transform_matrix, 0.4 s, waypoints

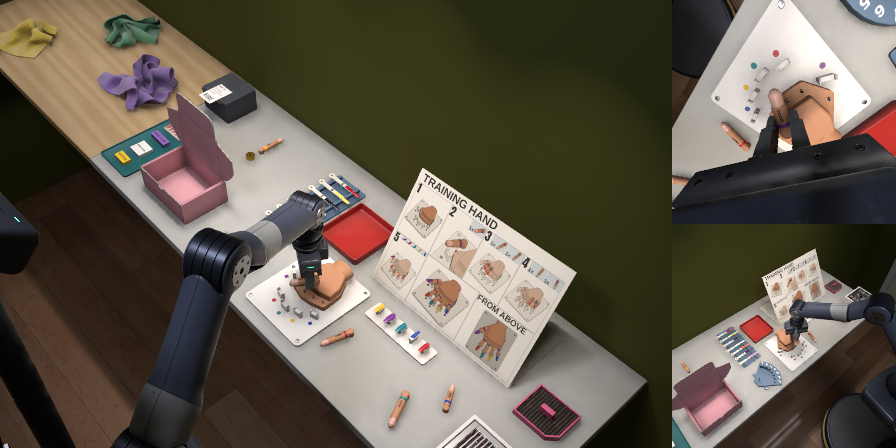R 557 294 79, 0 0 -100, 39 92 0, 18. Base. Camera -1 -708 1444, 37 59 -72, 84 -54 -1
matrix: -0.921 0.389 0.003 0.557 0.389 0.921 -0.003 0.294 -0.004 -0.001 -1.000 0.079; gripper: 0.018
base: 0.000 0.000 0.000

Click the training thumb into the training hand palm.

matrix: -0.913 0.408 0.007 0.575 0.408 0.913 0.004 0.369 -0.005 0.006 -1.000 0.072; gripper: 0.000
